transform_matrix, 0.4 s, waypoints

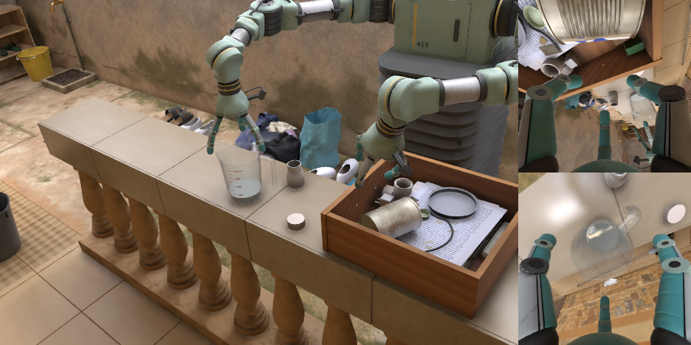R 619 -329 186, 1 1 -100, 82 57 2, 142, tips 0 -82 147, 71 41 147, -71 41 147. L 581 60 196, -12 -38 -92, 99 2 -14, 73, tips 0 45 147, 39 -22 146, -39 -22 147. Camera 1414 545 842, -59 -60 -55, -65 75 -12
right matrix: -0.566 0.824 0.011 0.619 0.825 0.566 0.011 -0.329 0.003 0.015 -1.000 0.186; gripper: 0.142; thumb: 0.000 -0.082 0.147; index: 0.071 0.041 0.147; middle: -0.071 0.041 0.147
left matrix: -0.066 0.991 -0.119 0.581 0.926 0.016 -0.376 0.060 -0.371 -0.135 -0.919 0.196; gripper: 0.073; thumb: 0.000 0.045 0.147; index: 0.039 -0.022 0.146; middle: -0.039 -0.022 0.147

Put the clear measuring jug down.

right matrix: -0.565 0.825 0.009 0.619 0.825 0.565 0.011 -0.329 0.004 0.014 -1.000 0.227; thumb: 0.000 -0.083 0.147
left matrix: -0.125 0.986 -0.105 0.606 0.965 0.096 -0.245 0.122 -0.231 -0.132 -0.964 0.178; gripper: 0.074
